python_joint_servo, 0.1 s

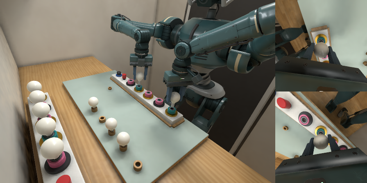R joints 99 44 -96 130 -85 86 -149, 330 -134 952, 0 0 -100, -81 58 0, 44. L joints 128 28 -127 127 -69 59 147, 331 106 952, 0 -1 -100, 91 -42 0, 44. Torso joints 369. Base. Camera 775 403 1287, -54 -66 -52, -80 60 5
right.servo_j([1.725, 0.772, -1.675, 2.262, -1.482, 1.500, -2.607])
right.gripper.move(0.044)
left.servo_j([2.240, 0.497, -2.210, 2.217, -1.213, 1.027, 2.565])
left.gripper.move(0.044)
torso.move(0.369)
base.move(0.000, 0.000, 0.000)

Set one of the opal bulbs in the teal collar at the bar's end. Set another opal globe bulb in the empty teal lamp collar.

right.servo_j([1.715, 0.773, -1.682, 2.262, -1.497, 1.494, -2.608])
right.gripper.move(0.041)
left.servo_j([2.229, 0.493, -2.220, 2.218, -1.229, 1.016, 2.573])
left.gripper.move(0.041)
